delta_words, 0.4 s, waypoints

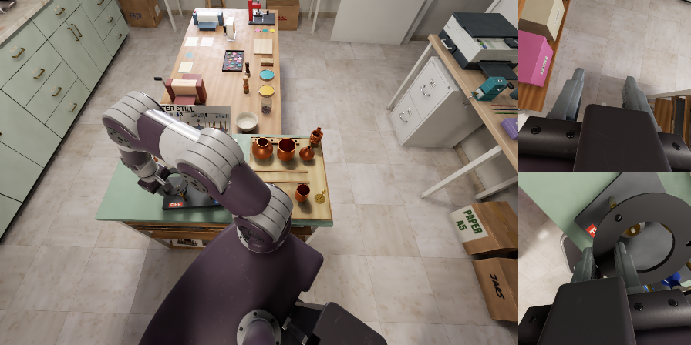R -360 751 358, 1 100 0, 44 -1 90, 28. L -561 634 -157, -70 71 0, -1 -1 100, 52. Base. Head -55 60. Camera 877, 0 86 50, 100 0 0

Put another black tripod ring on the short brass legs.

R down 4 tipaway 0 close 28 L right 1 up 1 away 1 tipaway 0 B500500500
